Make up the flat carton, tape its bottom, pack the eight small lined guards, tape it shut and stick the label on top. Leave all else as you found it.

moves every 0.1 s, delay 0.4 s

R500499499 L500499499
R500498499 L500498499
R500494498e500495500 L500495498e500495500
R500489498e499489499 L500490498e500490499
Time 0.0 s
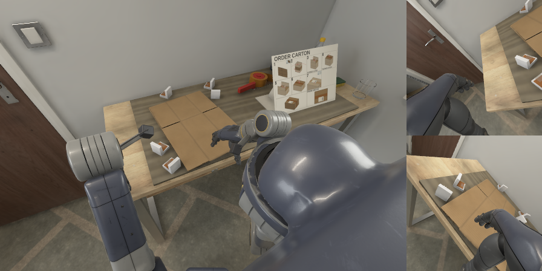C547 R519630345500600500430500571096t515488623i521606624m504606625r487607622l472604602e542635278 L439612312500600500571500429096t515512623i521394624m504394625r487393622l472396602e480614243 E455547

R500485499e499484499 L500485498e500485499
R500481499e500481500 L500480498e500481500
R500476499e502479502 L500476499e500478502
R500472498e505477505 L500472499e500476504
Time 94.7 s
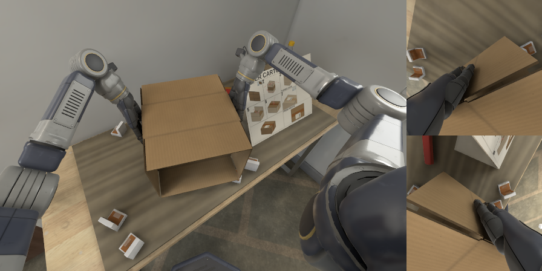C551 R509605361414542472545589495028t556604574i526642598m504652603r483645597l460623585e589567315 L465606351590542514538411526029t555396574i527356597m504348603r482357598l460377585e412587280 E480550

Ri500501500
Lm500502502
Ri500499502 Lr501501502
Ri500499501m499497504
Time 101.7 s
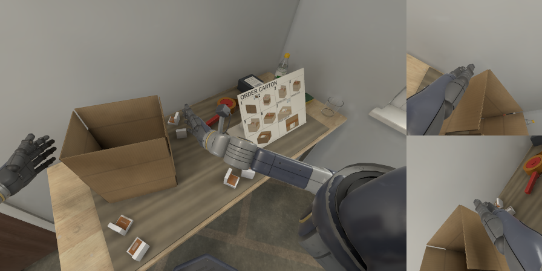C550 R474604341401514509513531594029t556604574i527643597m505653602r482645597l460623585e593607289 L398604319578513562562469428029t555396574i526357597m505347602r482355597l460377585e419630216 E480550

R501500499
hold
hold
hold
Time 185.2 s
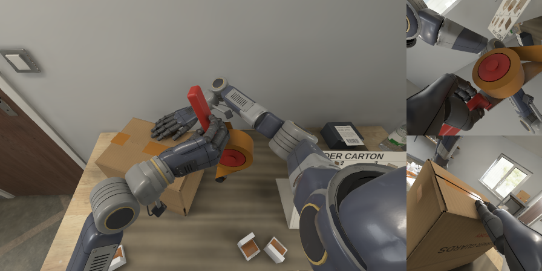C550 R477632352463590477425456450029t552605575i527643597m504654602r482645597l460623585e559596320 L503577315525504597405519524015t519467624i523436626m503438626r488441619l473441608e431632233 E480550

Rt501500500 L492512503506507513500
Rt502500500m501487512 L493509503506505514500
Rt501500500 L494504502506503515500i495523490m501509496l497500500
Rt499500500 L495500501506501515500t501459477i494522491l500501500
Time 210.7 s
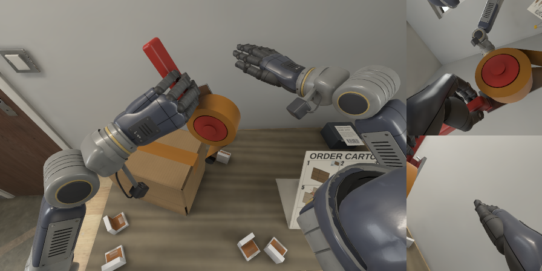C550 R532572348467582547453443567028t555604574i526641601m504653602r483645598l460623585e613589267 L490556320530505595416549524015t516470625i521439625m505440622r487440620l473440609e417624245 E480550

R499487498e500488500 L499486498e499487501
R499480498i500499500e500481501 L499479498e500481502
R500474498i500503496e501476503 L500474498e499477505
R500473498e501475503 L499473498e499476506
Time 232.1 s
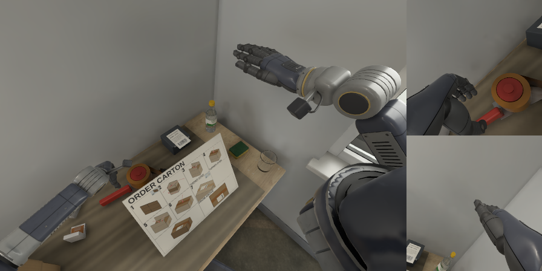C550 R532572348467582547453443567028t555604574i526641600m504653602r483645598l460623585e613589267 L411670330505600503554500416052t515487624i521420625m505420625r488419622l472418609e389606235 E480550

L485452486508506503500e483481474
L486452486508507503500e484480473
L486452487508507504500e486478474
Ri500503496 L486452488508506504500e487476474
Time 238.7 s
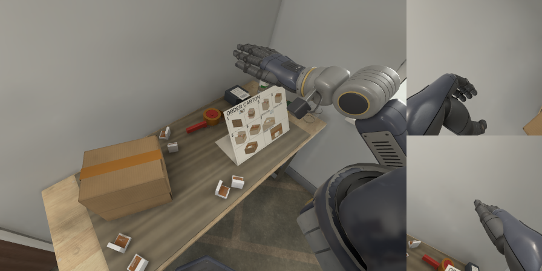C550 R532572348468582547453443567028t555604574i526640601m504653602r483645598l460623585e613589268 L382575308495582557507557418052t515487624i521420625m505420625r488419622l472418609e384548180 E480550

R500524499e499524499 L500524499e499522501
R500520499e500520501 L500520499e499521501
R501519499e500519501 L501519499e500520500
R501520499e500520500 L501520499e500520500
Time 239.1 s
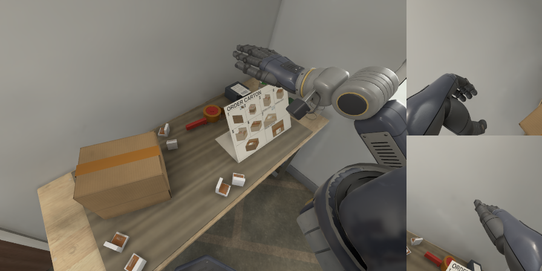C550 R532573348468582547453443567028t555604574i526640601m504653602r483645598l460623585e613590267 L382575308495582557507557418052t515487624i521420625m505420625r488419622l472418609e384548180 E480550

R501519499e500519501 L501519499e500520500
R501519499e500520501 L500520499e500520500
R500520499e500521500 L500521499e500521500
R500520499e500520500 L501519499e500520500
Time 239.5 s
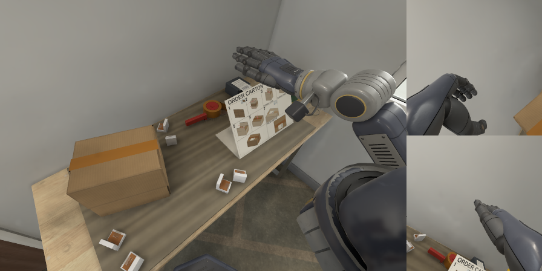C550 R532574348468582547453443567028t555604574i526641601m504653602r483645598l460623585e613591267 L382576308495582557507557418052t515487624i521420625m505420625r488419622l472418609e383548180 E480550

R500520499i500499500e500520500 L501519499e500520500
R501518499i500503496e501519501 L501518499e500519500
R501520498e500520500 L500520498e500520500
R501520498e500520500 L500520498e500520500
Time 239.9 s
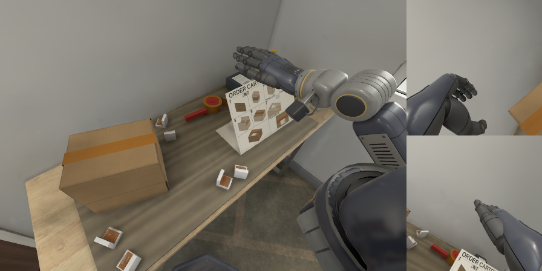C550 R532574348467582547453443567028t555604574i526641601m504653602r483645598l460623585e612591267 L382577309495582557507557418052t515487624i521420625m505420625r488419622l472418609e383548180 E480550

R500520499e500520500 L500520499e500521500
R500519499e500520501 L501519499e500520501
R500519499e500520501 L501519499e500520501
R501519499i500499500e500519501 L501519499e500520500
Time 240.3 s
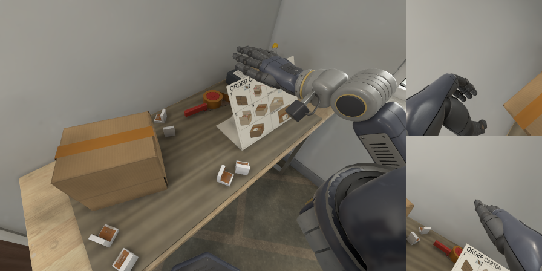C550 R532574348468582547453443567028t555604574i526640601m504653602r483645598l460623585e613591267 L382576308495582557507557418052t515487624i521420625m505420625r488419622l472418609e383548180 E480550

R501518499i501503496e501518501 L500518499e500520500
R501514499e502515503 L500514499e500518500
R500509499e502510503 L500509499e500512500
Le500505500
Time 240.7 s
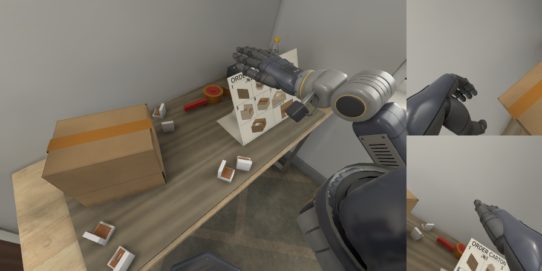C550 R532574348467582547453443567028t555604574i526641601m504653602r483645598l460623585e613591267 L382577308495582557507557418052t515487624i521420625m505420625r488419622l472418609e383548180 E480550

Ri500503496
Ri500499500
Ri500503496
L501500499
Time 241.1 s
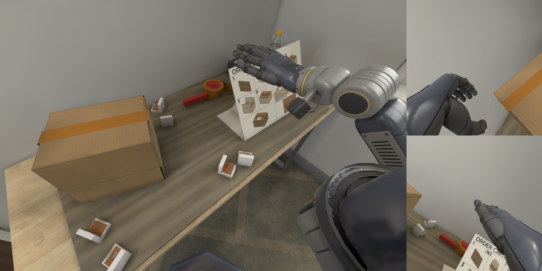C550 R532572348467582547453443567028t555604574i527641601m504653602r483645598l460623585e613589268 L382575308495582557507557418052t515487624i521420625m505420625r488419622l472418609e384547180 E480550

Li500499500
R501500499 Lt513495501i501491500m499496501r500499500
Ri500499500 Lt540472495i502472496m499485502r499490501l499497499
Ri500503496 Lt552450479i504456486m500452495r498472498l495486496
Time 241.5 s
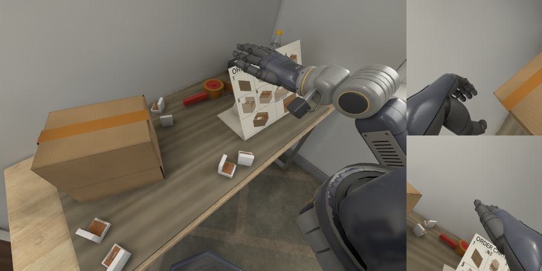C550 R532572348467582547453443567027t555604574i526639602m504653602r483645598l460623585e613589268 L382575308495582557507557418052t515487624i521420625m505420625r488419622l472418609e384548180 E480550

Lt538434462i504454478m500444486r496453488l492475490
Lt501434455i504469479m501450476r496451477l490470482
Lt484455468i502483486r497468480l493474480
Ri500499500 Lt485480486i501492491m500489490r499486488l496485486
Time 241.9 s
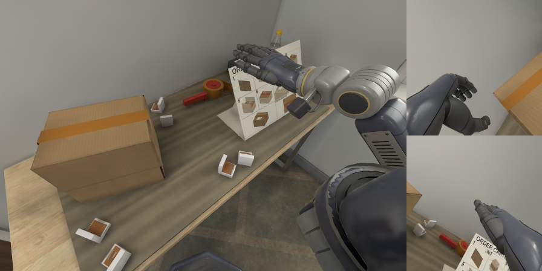C550 R532572348468582547453443567028t555604574i526640601m504653602r483645598l460623585e613589268 L382575308495582557507557418054t532480625i522408625m504414627r487416622l472417609e384547180 E480550

Ri501502497 Lt492495498m500496495r499495495
R499500499500500501500i501503496 L500500499500500499500i500498497
R491503497496501505500 L501503499500499493500i500498497
R481507495492502511500 L503506499500499487500
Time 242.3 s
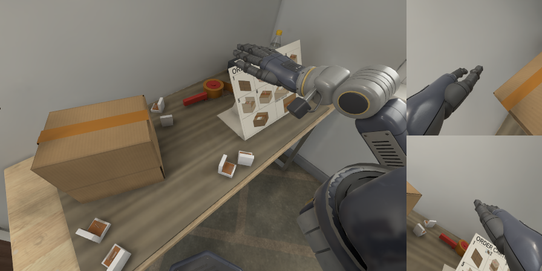C550 R532572348468582547453443567028t555604574i526641600m504653602r483645598l460623585e613589268 L382575308495582557507557418031t563401577i526360601m504351606r483360603l462383592e384547180 E480550

R476509494490502514500 L503507499500499483500
R475508494489502514500i500503496 L503507500501498482500
R476508493489502514500 L503508499501498482500
R477509493490502514500e489514509 L504508499500499483500e499516500
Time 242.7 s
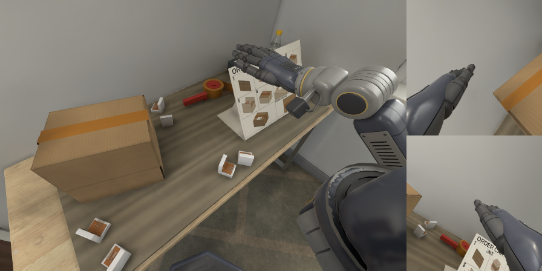C550 R531572348466582546454443568027t555604574i527640601m504653602r483645598l460623585e613590269 L382575308496582557508557418028t556396575i526359600m504347602r482356598l460377585e383549180 E480550

R476509493490502514500 L503507499500499483500
R476509493490503514500 L503507499500498483500
R476509494489503514500 L504508499500498482500
R476509494489502514500 L504509499500498482500
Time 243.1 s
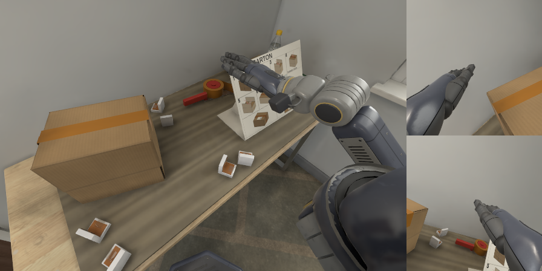C550 R519577345449579533469447579028t555604574i526640601m504653602r483645598l460623585e609596274 L385579309518580558527553419028t556396575i526359600m504347602r482356598l460377585e382558180 E480550

R476509494490502514500 L503509499500499483500
R476510493490502514500e477524500 L503508499500499483500e502516501
R476509493490502514500e476523498 L504508499501498483500e502514500
R476509493490502514500e472524495 L504508499501498483500
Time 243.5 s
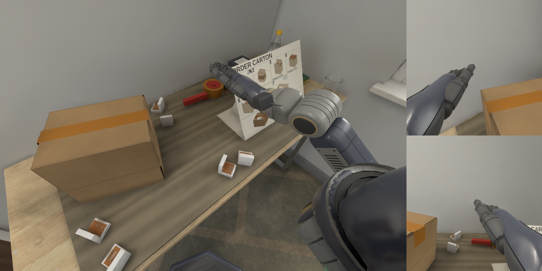C550 R507580342434571523483456588028t555604574i526640601m504653602r483645598l460623585e602604278 L387582309537572558541543420028t556396575i526359600m504347602r482356598l460377585e382565180 E480550

R476510493490503514500e470525491 L504509499500498482500
R476510493489503514500e468525488 L504509499500499482500
R476510493489502514500e467523485 L504509499500499483500
R476511494490502514500e466521480 L504509499500498483500
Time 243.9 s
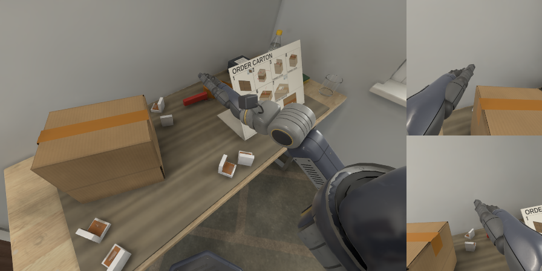C550 R496584339420559515494468594028t555604574i526640601m504653602r483645598l460623585e592615278 L389585309553560560553531421028t556396575i526359600m504347602r482356598l460377585e384573180 E480550

R476510494490502514500 L505509499500498483500
R476510493490502514500 L505508499500498483500
R475511492489503514500 L505509499500499483500
R475510493489503514500e467509472 L506509500501499483500
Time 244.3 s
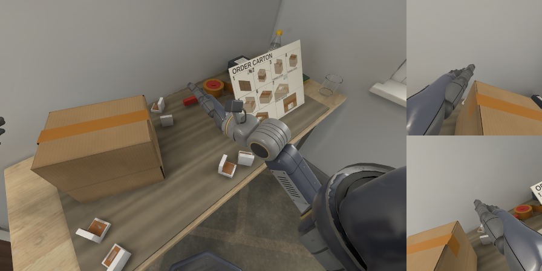C550 R485588336410542510503483599028t555604574i526640601m504653602r483645598l460623585e578625273 L391589309566543561561516423028t556396575i526359600m504347602r482356598l460377585e386580181 E480550

R475510493490502514500 L505509500501498482500
R477510493491502513500 L505509499500498483500
R487506495494501508500 L505505499500499490500
R496502497497500503500 L503501500500500497500
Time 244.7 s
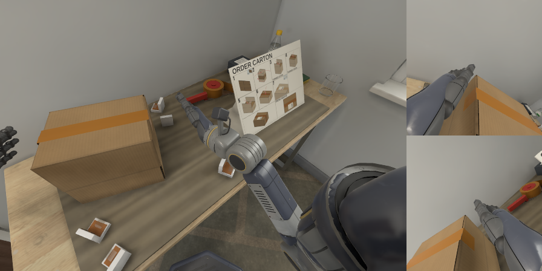C550 R473592333403524508508501600028t555604574i526640601m504653602r483645598l460623585e561633260 L393592309574525563565499424028t556396575i526359600m504347602r482356598l460377585e389588180 E480550

hold
R501500499500500500500
hold
L502499499
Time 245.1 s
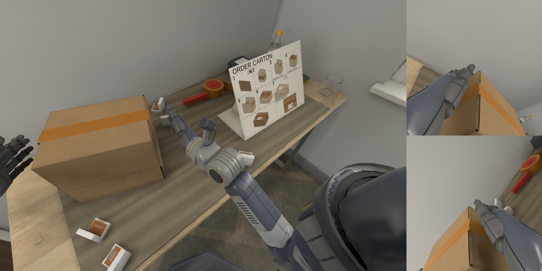C550 R463595331401507509510515598028t555604574i526641601m504653602r483645598l460623585e557634256 L394596309576507565565484426028t556396575i526359600m504347602r482356598l460377585e393595181 E480550

hold
R503499500
R504499500i500499500
R504500500i500503496
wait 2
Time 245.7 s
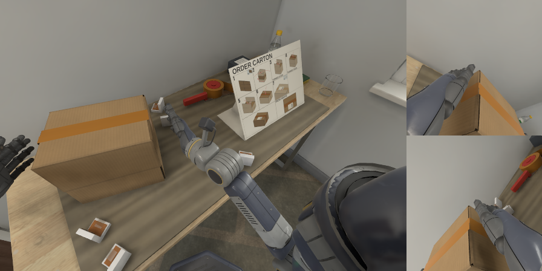C550 R463596331401507509510516598028t555604574i526641601m504653602r483645598l460623585e557634256 L394595309576507565565484426028t556396575i526359600m504347602r482356598l460377585e392594181 E480550

hold
Re504500503
Re513497511
Ri500499500e521494520
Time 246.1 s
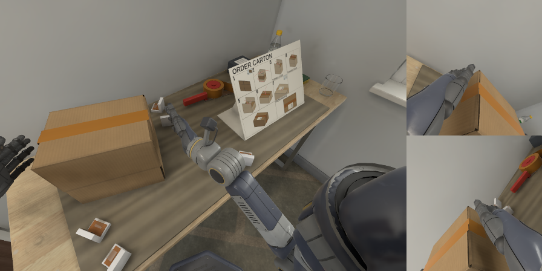C550 R464596331401507509510516598028t555604574i526640601m504653602r483645598l460623585e558634256 L394595309576507565565484426028t556396575i526359600m504347602r482356598l460377585e392594181 E480550

Ri501503496e525492525
Re526490528
Re525487529
Re524484529
